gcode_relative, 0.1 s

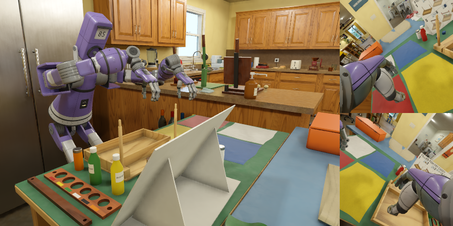R 612 11 217, 0 0 -100, 100 -1 0, 60, tips 15 9 124, 21 84 126, 4 85 125, -12 85 122. L 643 262 185, 0 0 -100, -100 2 0, 60, tips 15 -9 124, 21 -84 126, 4 -84 125, -12 -85 122. Base. Camera 1345 -767 424, -60 76 -26, 79 62 1

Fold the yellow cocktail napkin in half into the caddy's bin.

T1 G91 G1 X10.1 Y11.2 Z-16.4 A0.3 B0.0 C-0.3 S60.2
T2 G91 G1 X6.1 Y0.3 Z-14.8 A0.0 B0.2 C-0.6 S60.1
